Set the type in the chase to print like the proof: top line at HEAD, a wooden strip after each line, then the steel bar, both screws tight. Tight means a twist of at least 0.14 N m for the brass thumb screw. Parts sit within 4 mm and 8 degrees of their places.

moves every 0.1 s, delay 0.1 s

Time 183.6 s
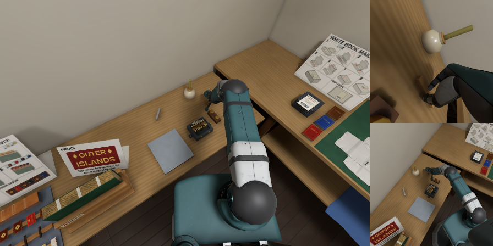C558 R547727440539589523449500586005t515533625i515561626m506544572e543610349 E498558

hold
Rt500501500i500499500
Rt500499500i500501500
Rt500497500i500503500
Rt500496500i500504500
hold
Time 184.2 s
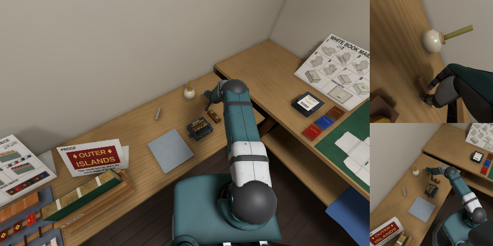C558 R547727440539589523449500586009t515530625i516563626m506544572e543610349 E498558

Rm500500501
hold
Rm500500502
hold
Rt500501500
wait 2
R500499500498503502500t500506500i500494500
R500499500497505505500
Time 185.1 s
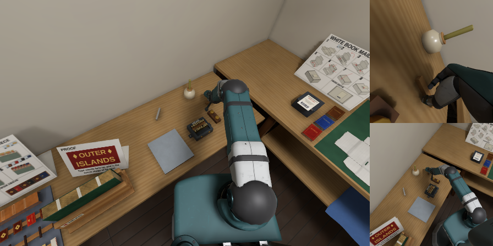C558 R547727440539589523449500586010t515529625i515565626m506544574e543610349 E498558

Rt500506500i501493500
R501499500t500502499i500497499
R500496500t501506498i501493498m500500499
R500491500t501508497i501492497m500500497
R500481500t501509498
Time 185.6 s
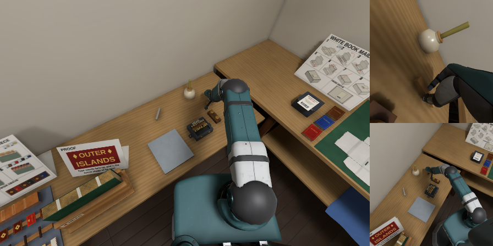C558 R546726439536591519453500588004t515533625i515560626m506544574e543610349 E498558

R500473499m500500497
R497467492m500500497
R493467483m500500497
R487479467501499501500
R482493452502498501500m500500497
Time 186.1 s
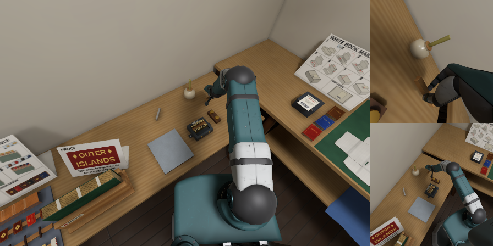C558 R543711432535591521452499588004t515534625i516560626m507544569e542590345 E498558

R480499446502498501500
R481500445502498501500
R483501445502498501500m500500498
R485501445501498501500
R486501445501498501500
